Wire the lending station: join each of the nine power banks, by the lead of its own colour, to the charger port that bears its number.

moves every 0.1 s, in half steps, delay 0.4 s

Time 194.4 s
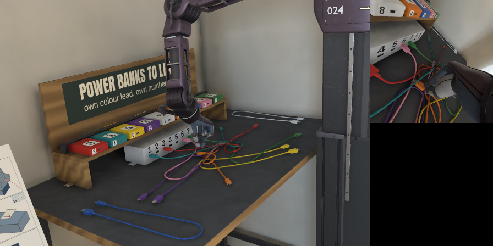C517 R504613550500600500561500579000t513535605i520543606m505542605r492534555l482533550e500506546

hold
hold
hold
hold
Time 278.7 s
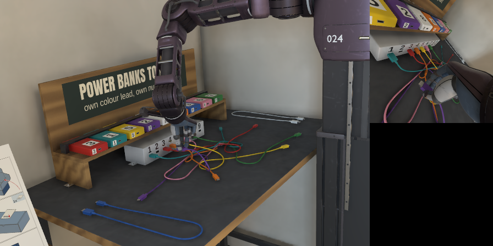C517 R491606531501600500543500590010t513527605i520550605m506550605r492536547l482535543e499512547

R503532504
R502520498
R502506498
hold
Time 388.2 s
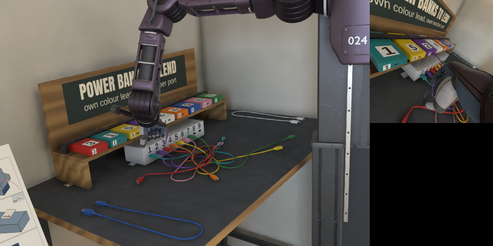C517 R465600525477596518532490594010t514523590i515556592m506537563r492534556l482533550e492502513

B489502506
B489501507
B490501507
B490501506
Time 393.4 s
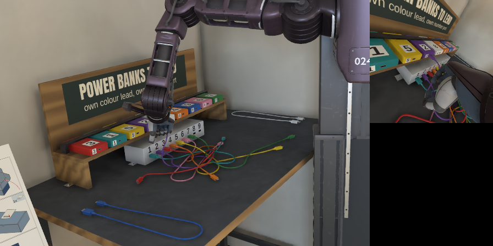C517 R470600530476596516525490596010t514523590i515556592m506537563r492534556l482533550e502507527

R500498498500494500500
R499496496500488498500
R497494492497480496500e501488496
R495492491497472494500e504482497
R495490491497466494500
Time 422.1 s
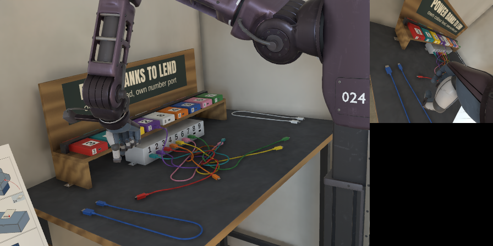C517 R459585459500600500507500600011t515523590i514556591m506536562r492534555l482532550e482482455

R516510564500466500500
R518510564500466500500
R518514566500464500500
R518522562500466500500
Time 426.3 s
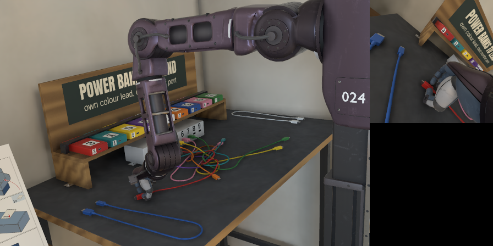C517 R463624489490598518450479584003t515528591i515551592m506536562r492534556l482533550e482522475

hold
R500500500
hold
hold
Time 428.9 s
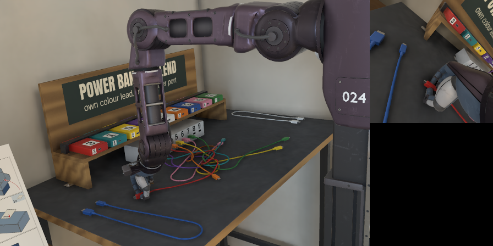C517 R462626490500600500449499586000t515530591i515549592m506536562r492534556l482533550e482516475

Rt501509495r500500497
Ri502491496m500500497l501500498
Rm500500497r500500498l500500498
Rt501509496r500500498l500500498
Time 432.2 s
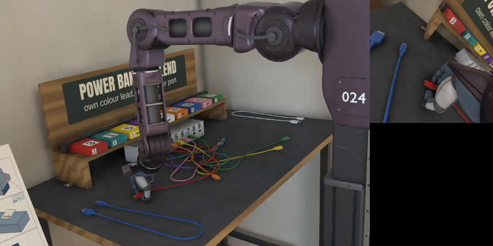C517 R462626489500600500449500586010t514523590i515556591m505536562r492534555l482533550e482516475

R515458506
R509474503
hold
hold
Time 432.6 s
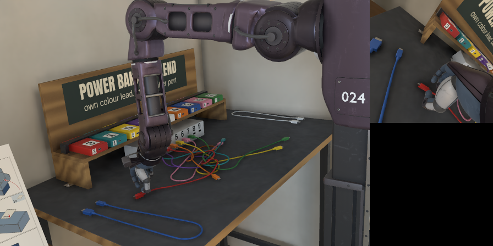C517 R464618490500600501449499586011t514523590i515557592m505536562r492534555l482533550e483507474

hold
R501504496504498501500t500505500i500495500
R501508492509496505500
R500516486514490510500i500495500
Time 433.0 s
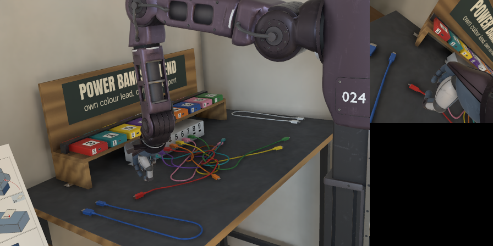C517 R465613491500600500449500586011t514523590i515557592m505536562r492534555l482533550e483504473

R499522482518486513500
R497520480518488513500t500498500
R500518484516490512500t501499499i501496498r500500499l500500499
R500522490509492507500t500501500i500499499r499500500l501500500
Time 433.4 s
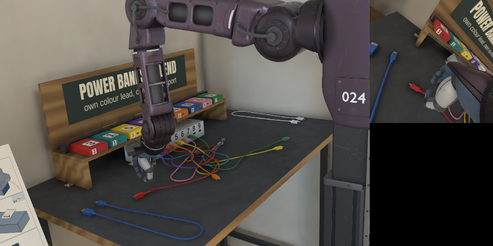C517 R465614491498600505447495585005t514527590i515553592m505536562r492534555l482533550e483507474

R501524494505496503500t500501500i500497499r500500499l500500499
R499520496t500499501i500501501r500500501l500500501
R500514498t500501500
R500510500
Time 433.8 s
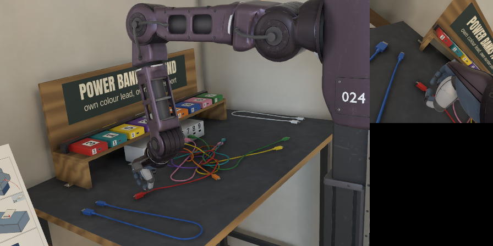C517 R464619488488598516441480578004t515526590i515550591m505536562r492534555l482533550e482517475

R500508500t500501500
R500504502
R497500505i499501501
R495500507
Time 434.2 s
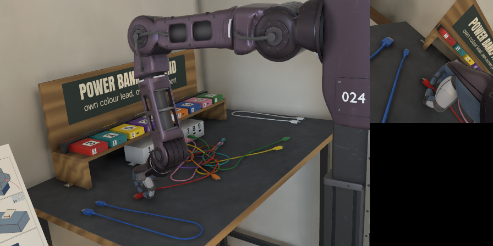C517 R464623487487598517440479577004t514527590i515551592m505536562r492534556l482533550e482521475

R495500507
R495500507
R495502507i499502502
R497504505
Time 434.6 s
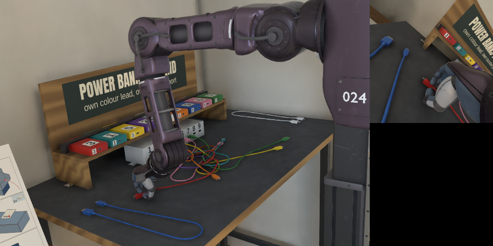C517 R463623488487598517440479577003t515528590i515550591m505536562r492534556l482533551e482521475

R497506505
R497506505
R496504503
R500502500i500499499
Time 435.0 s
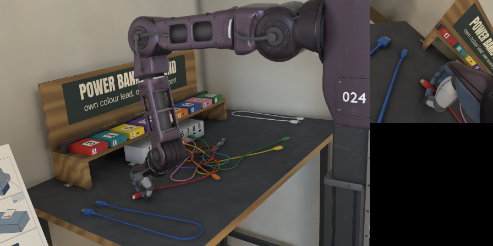C517 R462623490487598517440479577003t515528591i515552592m505536562r492534556l482533551e482521475

hold
hold
hold
R500502498
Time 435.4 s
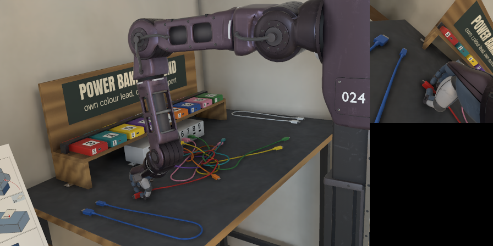C517 R461625491487598517440479577004t515528591i515552593m505536562r492534556l482533551e482522475

hold
R502502498
hold
hold
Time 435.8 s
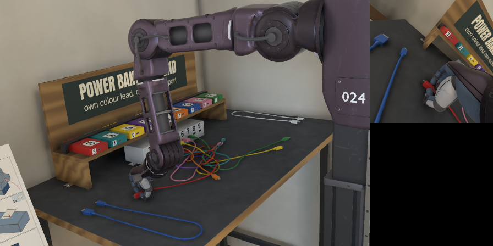C517 R461625491487598517440479577004t515528591i515552592m505536562r492534556l482533551e482522475

hold
R500498498502500502500t500494501i500504500
R498496498505500503500t500493501
R499496496507500505500t500493500
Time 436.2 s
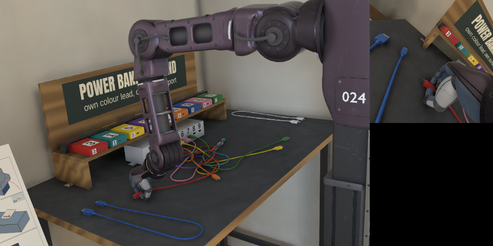C517 R461625491487598517440479577003t515528590i515552592m505536562r492534556l482533551e482522475

R501496494507500505500t500495500
R503496493505500503500
R503498493505500503500
R505498493
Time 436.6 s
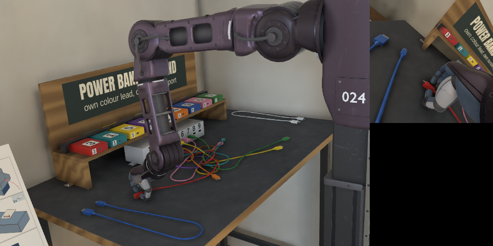C517 R461625491485597519441476577010t514523591i515555592m505536562r492534556l482533551e482523475

R507500491
R509500491t500501500
R509500491
R507500491
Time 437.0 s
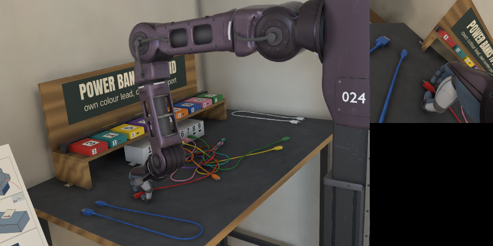C517 R461624490483596522441472576013t514521590i515556592m505536562r492534556l482533551e482524475

R506500489t500501500
R508500489
R509500491
hold
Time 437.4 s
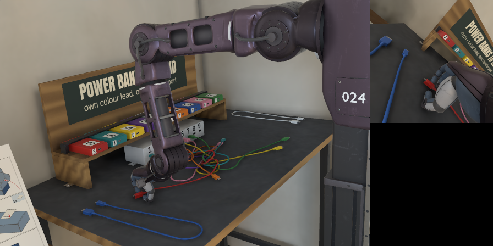C517 R462624489483596522441472576011t514522590i515556592m505536562r492534556l482533551e482524475

hold
hold
R500498498489500492500i499500500
R500496498477500483500
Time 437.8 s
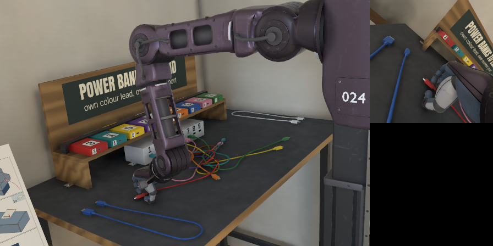C517 R464624487483596522441472576010t514523590i515556592m505536562r492534556l482533551e482525475

R502494498472500478500
R502494498472500478500
R500494498473500480500
R500494498475500482500
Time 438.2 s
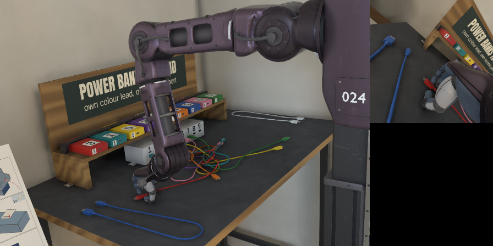C517 R464624487489598514440482578010t514523590i514556592m505536562r492534556l482533551e482521475

R502496498484500486500
hold
hold
hold
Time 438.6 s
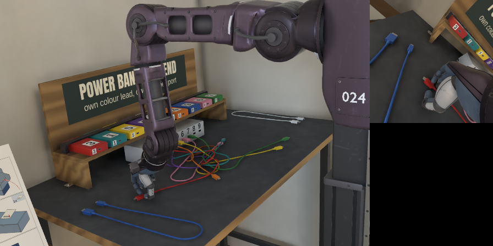C517 R464623486504600495439507579011t514523590i514556592m505536562r492534556l482533551e482512474

Rt500505500i501495500
hold
Ri501495500
Ri500495500
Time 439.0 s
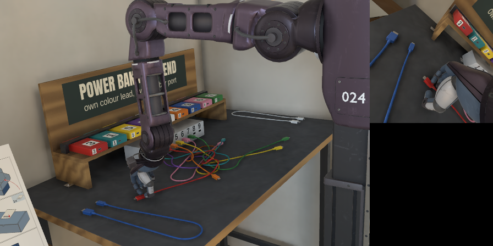C517 R465623486507599492439511579011t514523590i514556592m505536562r492534556l482533551e482511474

Rt500501500
Rt500497500i500499499
Rt501500499i501497498r500500499l500500499
Rt500503500i500499500
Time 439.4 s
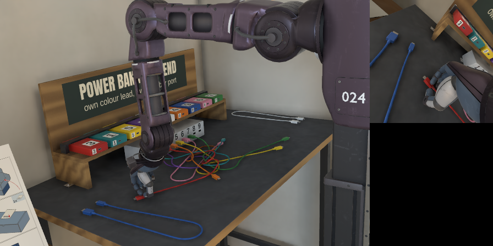C517 R465623486506599492439510579003t514527590i515551592m505536562r492534556l482533551e482511474

Rt500502499i500497499
Rt500504498i500495498m500500498r500500498l501500498
Rt500502500i500501500m500500501r500500501l501500500
Rt500502500i500499500m500501500r500500501
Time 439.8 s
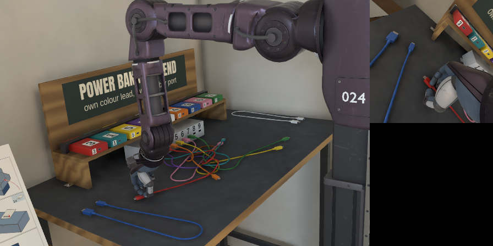C517 R465623486506599492439510579002t515527590i516548591m505536562r492534555l482533550e482511474

R500498500t500500501i500503501m500501502l500500501
R498498502t500500501i500501501
R498498502
R498498502
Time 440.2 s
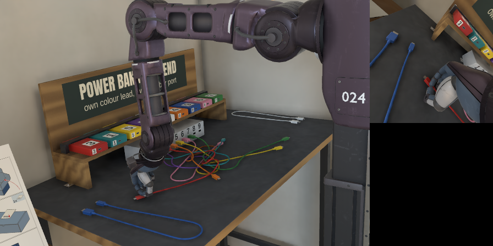C517 R465623486506599492439510579000t515531590i516547591m505536562r492534555l482533549e482511474

R497498505
R497498505
R497500505502500502500
R498502502505500503500
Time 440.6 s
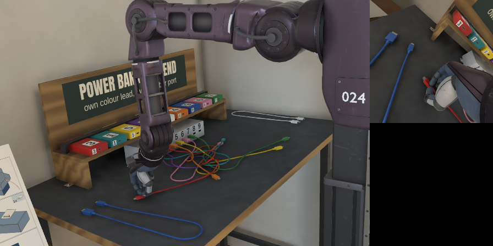C517 R464623487506599492439510579000t515531590i516548592m505537563r492534556l482533550e482511474

R500502500505500505500
hold
hold
hold
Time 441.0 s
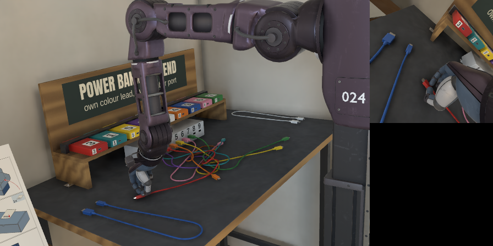C517 R463623488505600493439509579000t515531590i516548592m505537563r492534556l482533550e482512474

R500500498504508501500
R502502498509518505500
R502502498511522506500
R502502498511520506500i499500500
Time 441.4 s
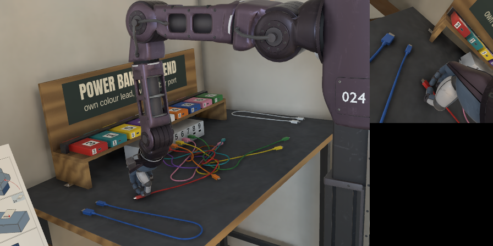C517 R463623488504600494439507579000t515531590i516548592m505537563r492534556l482533550e482512474

R500502498513514508500
R500502500513506508500i499501500
R500502500507500503500
R498502502498500498500t500501500
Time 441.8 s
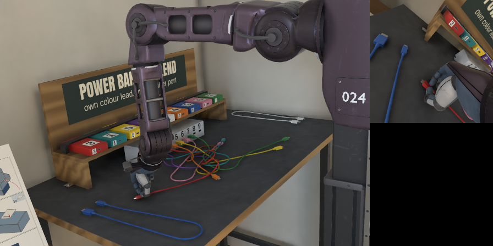C517 R463624488500600501450499587000t515530591i516548591m505537563r492534556l482533550e482515474

hold
hold
Rt500502499
hold
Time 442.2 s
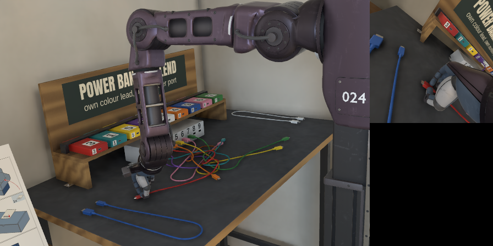C517 R462624488497600506453494588000t515530591i515548591m505537563r492534556l482533550e482516474

R500500500498500498500t500498499i499504501
R500500502489500494500i499505501
R499502504480498491500t500497500
R499500504478498489500
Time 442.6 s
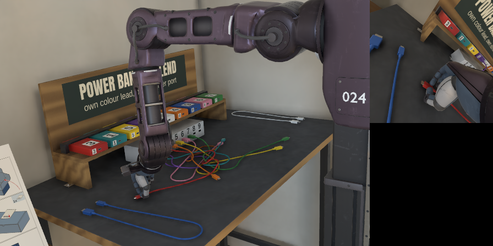C517 R462624489497600505453494588000t514530591i515549591m505537563r492534556l482533550e482516474

R498498502480500489500i500499500
R498498502482500489500
R500500500482500491500
hold
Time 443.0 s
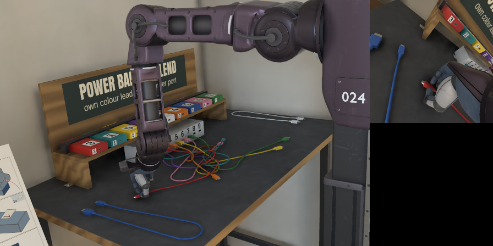C517 R462625489503600493452507588005t514528590i515553592m505537563r492534556l482533550e482513474

hold
R502498498500500500500
hold
hold
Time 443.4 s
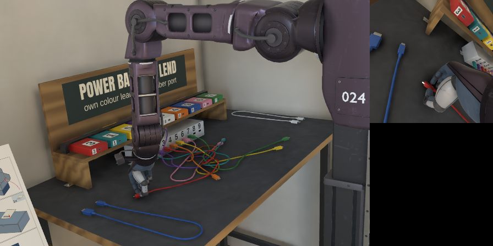C517 R462625489510598482453520586005t514527590i515552592m505537563r492534556l482533550e482511474

hold
R502494498
R502488498
R500486502
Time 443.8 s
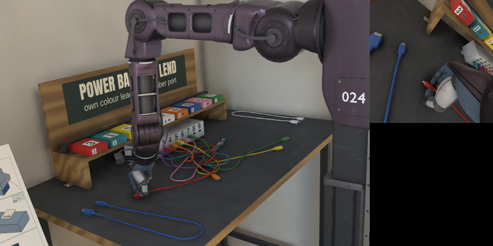C517 R462624489510598482453520586005t514527590i515552592m505537563r492534556l482533550e482511474

R499486504
R495488509
R494492511
R494498513
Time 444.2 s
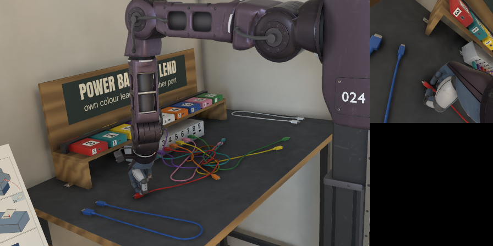C517 R462623489510598482453520586005t514527590i515552592m505537563r492534556l482533550e482510474

R496502511
R497502507
hold
hold
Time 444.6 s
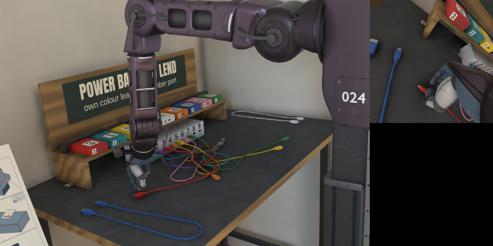C517 R461621492510598482453521586005t514527590i515552592m505537563r492534556l482533550e482509473

R502498498
hold
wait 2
R502498498
hold
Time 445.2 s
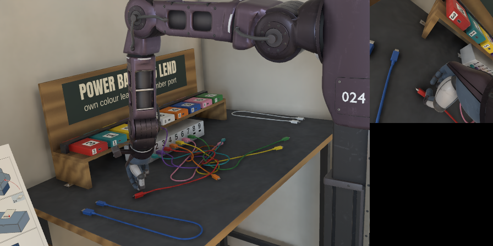C517 R460621493510598482453520586005t514527590i515552592m505537563r492534556l482533550e482509473

hold
R500502498502496500500
R497504496502494502500
R497506494502494502500
R501506496
R503504495
R505502493
R507502491
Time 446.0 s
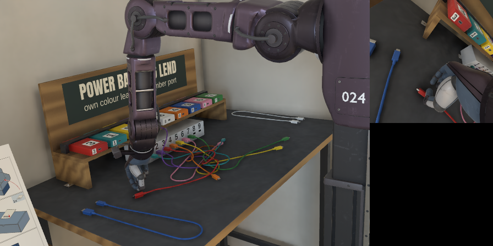C517 R459622493510598483451519585005t514527590i515552592m505537563r492534556l482533550e482510474

R506504489
R505504491
R505504493
R505502493
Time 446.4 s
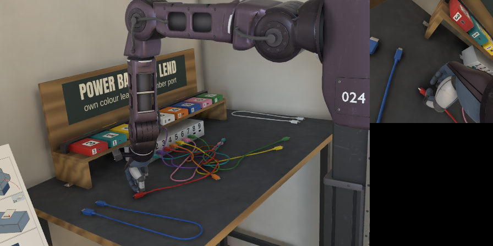C517 R460623492510598484450519585005t514527590i515552592m505537563r492534556l482533550e482511474

R503502493
hold
hold
R502500500
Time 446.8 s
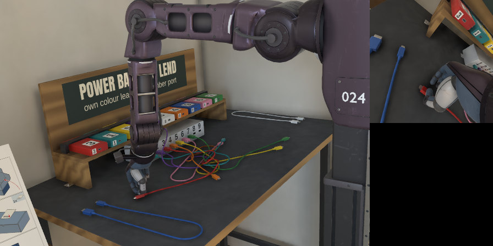C517 R461624490510598484450519585005t514527590i515552592m505537563r492534556l482533550e482511474

hold
R502500498500502500500
R504498499500512500500
R506498499500520500500t500499501
R505498495500514500500
R505498491500506500500
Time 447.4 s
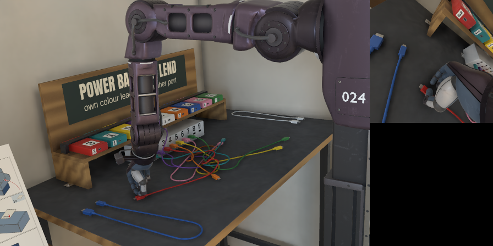C517 R461624490510598484450519585005t514527590i515552592m505537563r492534556l482533550e482512474

R506498489
R506500489502500502500
R504502489507500503500
R505504491511500504500
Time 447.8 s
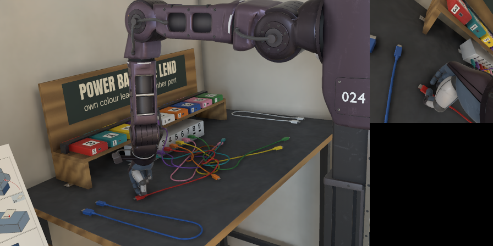C517 R462624489508598483459519589005t514527591i515552592m505537563r492534556l482533550e482511474

R503504493515500508500
R501506496520500509500t501500500
R502506498517500507500
R502504498513500506500t500501500
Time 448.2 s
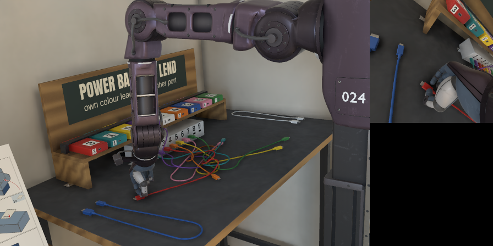C517 R462624488507599486459516590005t514527590i515552592m505537563r492534556l482533550e482512474

R502502498509500505500
R502500498
hold
hold
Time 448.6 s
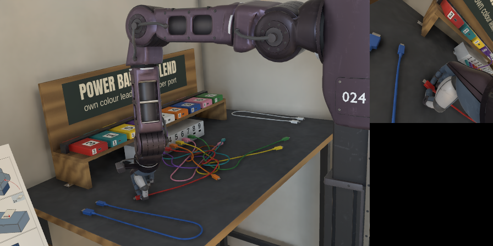C517 R462625488501600497458503591005t515526591i515552592m505537563r492534556l482533550e482516474

hold
R504500499t500504500i501495500
hold
R504500499t500504500i500495500
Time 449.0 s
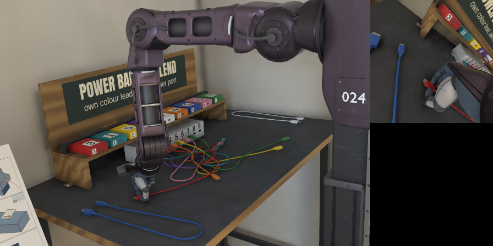C517 R462626488500600500458500591005t514527591i515552592m505537563r492534556l482533550e482517474

Rt500502498i500497498m500500499r500500499
Rt501506496i501494496m500500497r500500498l500500498
Rt502510494i502491494l501500498
Rm500500497r500500497
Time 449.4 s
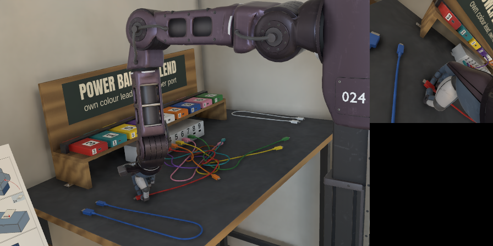C517 R463626488499600500458500591002t514528591i515550592m505537563r492534556l482533550e482517474

Rt502511495i502491495m500500497l501500498
Rt501511495r500500498
Rm500500497r500500498l500500498
hold
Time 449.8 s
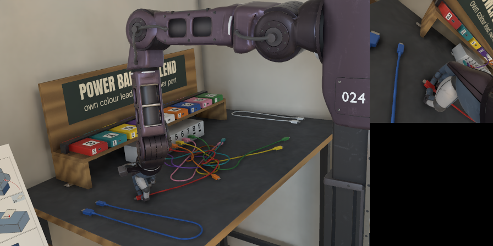C517 R463626488500600500458500591002t515528590i515549591m505537560r492534553l483533548e482517474

Rm500500498r500500498l500500498
R502496500m500500498r500500498
R502488500500502500500
R504478501500508500500t502510495m500500498r500501498l500501499
